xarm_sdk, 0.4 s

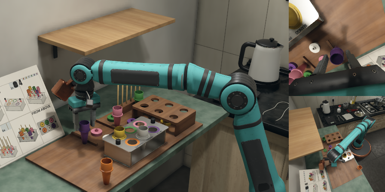R 628 503 983, 0 0 -100, 5 100 0, 56. Camera -778 1282 1885, 72 -54 -43, -58 -81 4
arm.set_servo_cartesian([628.1, 502.7, 983.5, 179.8, 0.1, 176.9])
arm.set_gripper_position(434)

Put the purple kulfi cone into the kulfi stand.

arm.set_servo_cartesian([628.5, 503.0, 981.9, 179.8, 0.2, 176.9])
arm.set_gripper_position(257)
